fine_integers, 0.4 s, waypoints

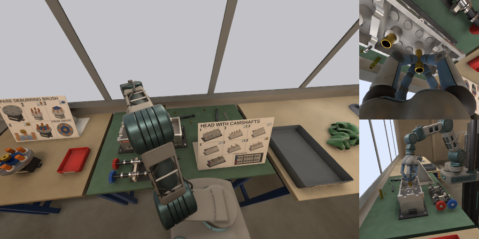R 494 341 193, 16 11 -98, 18 97 14, 17, tips 0 -17 157, 17 0 157, 0 19 157, -18 0 157. Base. Head -6 49. Camera 18 156 744, 66 -7 -75, -10 -99 0
49422,34126,19280,2810,29712,1904,1693,0,-1700,15724,1747,0,15723,0,1893,15702,-1830,0,15748,0,0,0,-1014,8500

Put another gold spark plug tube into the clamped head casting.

49416,34141,18709,2805,29701,1931,202,0,-913,15372,551,0,15107,0,792,15201,-566,0,15138,17,1,-1,-1042,8500
